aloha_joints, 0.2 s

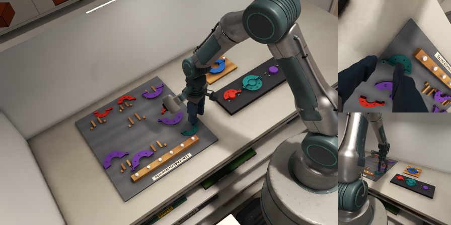R joints -13 30 118 20 36 -24, 473 153 47, -7 19 -98, -34 92 20, 40. Torso joints 145. Base. Camera -142 602 1074, 54 -30 -78, -60 -79 -11
[-0.226, 0.515, 2.054, 0.349, 0.629, -0.414, 0.45, 0.145, 0.000, 0.000, 0.000]

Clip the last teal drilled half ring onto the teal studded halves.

[-0.233, 0.520, 2.063, 0.354, 0.618, -0.422, 0.45, 0.145, 0.000, 0.000, 0.000]
